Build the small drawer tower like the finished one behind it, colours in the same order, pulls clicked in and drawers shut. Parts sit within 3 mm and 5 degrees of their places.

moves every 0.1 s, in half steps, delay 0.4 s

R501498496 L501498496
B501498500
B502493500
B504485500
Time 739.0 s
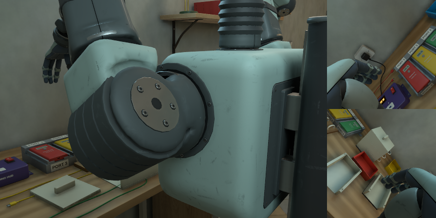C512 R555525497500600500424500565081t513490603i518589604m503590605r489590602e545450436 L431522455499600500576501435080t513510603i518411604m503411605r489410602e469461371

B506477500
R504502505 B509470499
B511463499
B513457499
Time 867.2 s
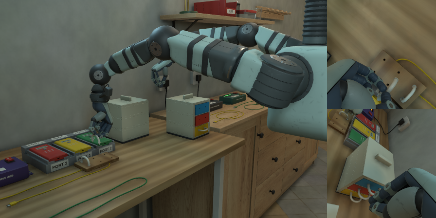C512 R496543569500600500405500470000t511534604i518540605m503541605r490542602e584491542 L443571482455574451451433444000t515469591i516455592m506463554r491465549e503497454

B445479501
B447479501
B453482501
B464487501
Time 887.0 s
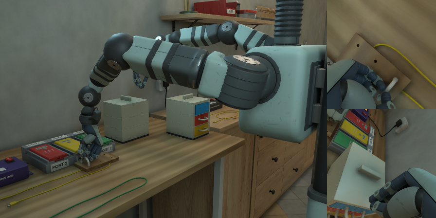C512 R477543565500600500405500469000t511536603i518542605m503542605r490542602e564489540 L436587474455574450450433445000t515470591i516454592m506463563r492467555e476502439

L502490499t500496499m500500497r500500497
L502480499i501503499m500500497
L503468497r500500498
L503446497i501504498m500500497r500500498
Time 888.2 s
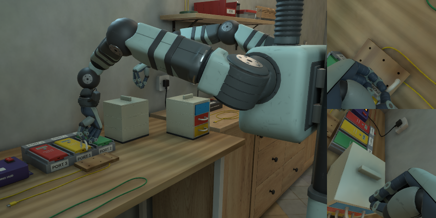C512 R477543565500600500405500469000t511536603i518542605m503542605r490542602e564489540 L436572474455574451450433445000t514469590i516455592m506463555r492466550e478493438

hold
L504498499
L506498498
hold
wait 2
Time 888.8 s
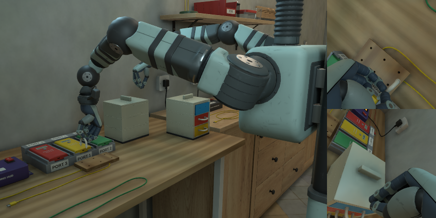C512 R477543565500600500405500469000t511536603i518542605m503542605r490542602e564489540 L436571474455574450451433445000t514469590i516455592m506463554r492465548e478493438

B498498501
B492493505
L504498499 B483485510
B475477516
B467469521
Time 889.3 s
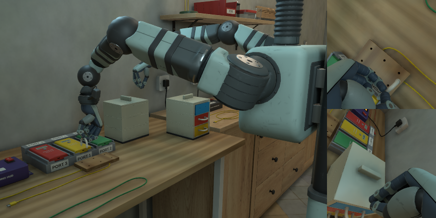C512 R477543565500600500405500469000t511536603i518542605m503542605r490542602e564489540 L436571474455574450450433445000t514469590i516455592m506463554r492465548e478493438

B460463525
B455458528
B452455530
B451454531
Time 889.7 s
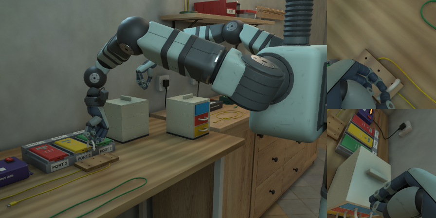C512 R482543561500600500406500466000t511536603i518542605m503542605r490542602e570488540 L445571469457574449452433443000t514469590i516455592m506463554r492465548e486492435

B450453531
B451454531
B454457529
B459462526
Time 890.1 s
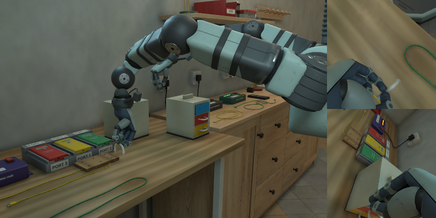C512 R499543553500600500409500458000t511536603i518542605m503542605r490542602e587489539 L469571458461574446457433439000t514469590i516455592m506463554r492465548e511492428

B465467523
B472474518
B479481513
B488490507
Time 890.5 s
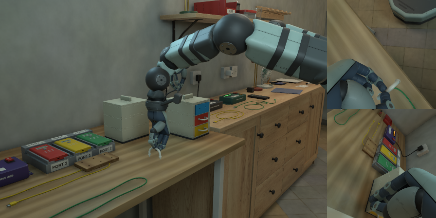C512 R517543547500600500413500451000t511536603i518542605m503542605r490542602e605489540 L496571449466574442463433436000t514469590i516455592m506463554r492465548e540493423

hold
hold
hold
hold
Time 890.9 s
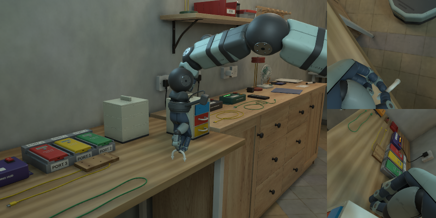C512 R527543544499600500415499447000t511536603i518542605m503542605r490542602e617490541 L510571445469574441466433434000t514469590i516455592m506463554r492465548e558493422

hold
Lt502497499i501505497
hold
hold
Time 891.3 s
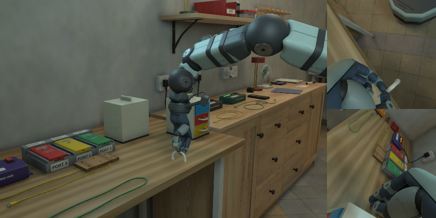C512 R526544543500600500416500446000t511536603i518542605m503542605r490542602e617489541 L509572445469574441466433434000t514469590i516455592m506463554r492465548e560493421

hold
hold
R513498509 L509492510506496498500
R521500523 L516486527513488496500
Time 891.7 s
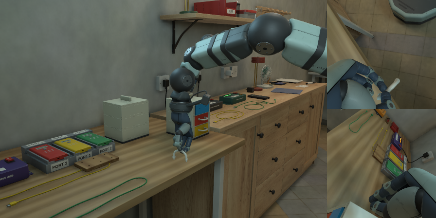C512 R527543543500600500416500446000t511536603i518542605m503542605r490542602e618489541 L510571445469574441466433434000t515469590i517456592m506463554r492465548e560493421

R535502542 L524478549525478491500
R542508555 L532470570536472488500
R536522546500502500500 L537466583544466486500
R524536527 L540464586546464485500
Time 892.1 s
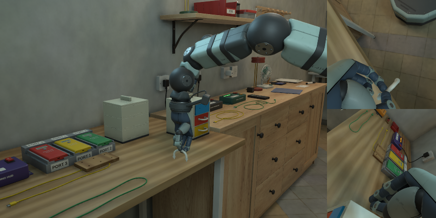C512 R528543545500600500416500446000t511536603i518542605m503542605r490542602e618489541 L511571446471576442467435431000t515469590i517456592m506463554r492465548e560492421

R510536508 L540468584546462487500
R504528501 L540470584547462489500
R503514497 L540474584548464493500e488548443
R504504499 L542478586549464497500
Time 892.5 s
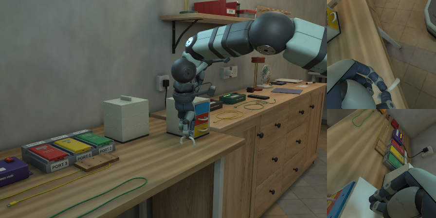C512 R534547554500600500415500447000t511536603i518542605m503542605r490542602e623487547 L518565462488591460479458412000t515469590i517456592m506463554r492465548e559492416

L542482586550462501500
L545484587551462503500
L545488587549464505500
L545492587548464508500
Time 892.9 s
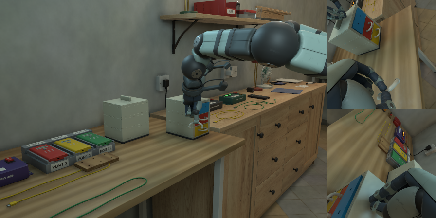C512 R535552555500600500415500447000t511536603i518542605m503542605r490542602e623489549 L526560481501600491502491400000t516469590i517456592m506463554r492465548e557498405

L547498589549464511500e489562522
L548500591548464516500e490570538
L548504591547462520500
L545506589546462523500e501588579
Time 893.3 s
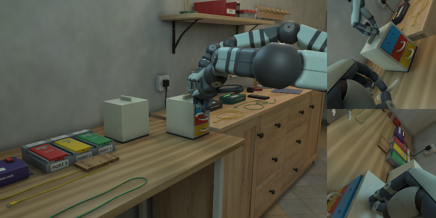C512 R535552555500600500415500447000t511536603i518542605m503542605r490542602e623489549 L535557500496596526527526407000t516469590i517456592m506463554r492465548e556508397

L540512578539466520500e509584593
L531514568532470518500
L521512561527476515500
L509516554522482513500
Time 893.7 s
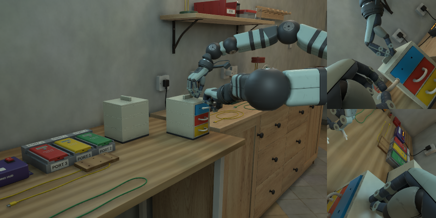C512 R535552555500600500415500447000t511536603i518542605m503542605r490542602e623489549 L544557520476581553544558431000t516469590i517456592m506463554r492465548e555521404

L496514545515488508500
L484514531507494504500
L482510517
L486506508
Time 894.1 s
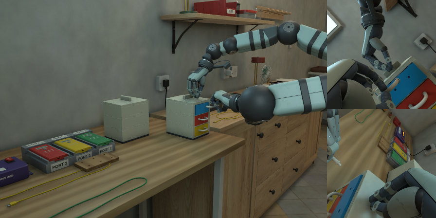C512 R535552555500600500415500447000t511536603i518542605m503542605r490542602e623489549 L549559535456565562547576455000t516469590i517456592m506463554r492465548e558533425

L493502504
hold
hold
hold
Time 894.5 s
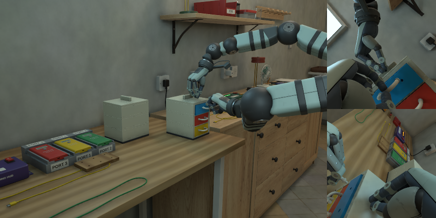C512 R535552555500600500415500447000t511536603i518542605m503542605r490542602e623489549 L546562541452561564547579460000t516469590i517456592m506463554r492465548e561536435

hold
hold
hold
L501498496
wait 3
R501502498
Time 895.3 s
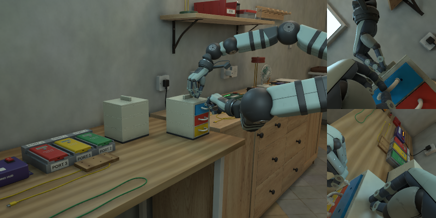C512 R535552555500600500415500447000t511536603i518542605m503542605r490542602e623489549 L545563542452560564547579460000t516469590i517456592m506463554r492465548e561536435

R501506498
R503512497
R503512497
R503514497
R503516497m500499500
R504518499
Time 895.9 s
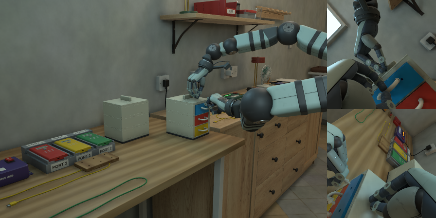C512 R535553555500600500415500447000t511536603i518542605m503542605r490542602e623490549 L545563542452560564547579460000t516469590i517456592m506463554r492465548e561536435

Rt501505499i500498499m500499500
R504518499t502509497i499496498m500498499 L498500501
Rt502511497i499495498
hold
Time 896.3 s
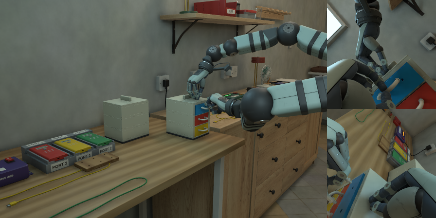C512 R535554555499600500415499447000t511535603i518541605m504541605r490542602e623490549 L545562542452560564547579460000t516469590i517456592m506463554r492465548e561536435

R504520501i499495498 L502500499500498500500
R504524499 L501500502
R504528499 L501502504498494499500
R504530499 L500502506497492497500
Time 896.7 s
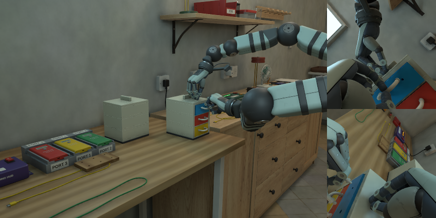C512 R534554555499600500415499447000t511536603i518540605m503540605r490542602e623491549 L545562542452560564547579460000t516469590i517456592m506463554r492465548e561536435

L500502506495488495500e510514512
R504532501 L498502509495488495500
R504534501 L500504508495488495500
L498504509497488497500
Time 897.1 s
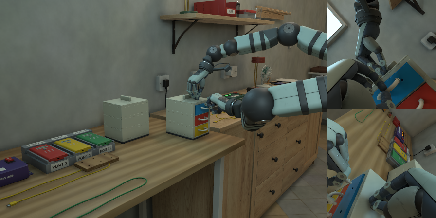C512 R535554555498600500415499447000t511537603i518541605m503541605r490542602e623491549 L545562542451561562548579461000t516469590i517456592m506463554r492465548e562537436

L496502509497492497500
L492500508
L491500507500498500500
L493502506
